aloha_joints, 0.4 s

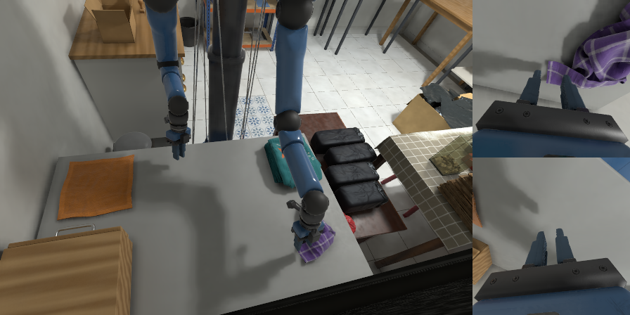R joints -20 -28 130 -8 -81 -35, 332 -155 67, 37 -1 -93, -76 58 -31, 21. L joints 12 30 64 -4 -77 12, 659 355 58, 26 13 -96, -41 91 1, 38. Torso joints 700. Base. Camera 921 42 900, -59 5 -81, -6 99 10
[0.212, 0.522, 1.115, -0.069, -1.351, 0.214, 0.41, -0.352, -0.494, 2.265, -0.137, -1.414, -0.607, 0.22, 0.700, 0.000, 0.000, 0.000]

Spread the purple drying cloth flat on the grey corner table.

[0.202, 0.601, 0.898, -0.105, -1.275, 0.282, 0.32, -0.352, -0.494, 2.265, -0.136, -1.414, -0.608, 0.22, 0.700, 0.000, 0.000, -0.001]
